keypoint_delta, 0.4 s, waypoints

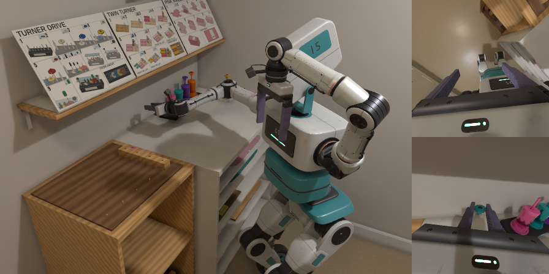R -293 750 1707, -69 26 68, 70 0 71, 33. L 214 525 1024, 0 100 0, -38 0 93, 128. Base. Camera 876, 0 48 88, 100 0 0

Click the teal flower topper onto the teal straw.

R499499497507500508492500492 L501500499500499500500500500 B498500475
